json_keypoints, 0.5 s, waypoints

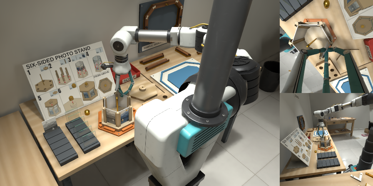R 568 -224 122, 0 -1 -100, 46 -89 1, 0, tips 0 -7 199, 4 2 199, -5 2 199. Camera -220 324 937, 59 -49 -64, -62 -78 3
{"arm": {"points": [568.0, -222.8, 241.7, 563.0, -214.8, 121.7, 572.3, -232.5, 121.8], "thumb": [0.0, -6.5, 199.2], "index": [4.3, 2.2, 198.8], "middle": [-4.6, 2.3, 198.7]}}

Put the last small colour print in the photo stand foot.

{"arm": {"points": [567.6, -223.2, 234.2, 562.8, -215.1, 114.1, 572.1, -232.9, 114.2], "thumb": [0.0, -1.5, 197.2], "index": [1.3, -1.8, 196.8], "middle": [-0.6, -1.7, 196.6]}}
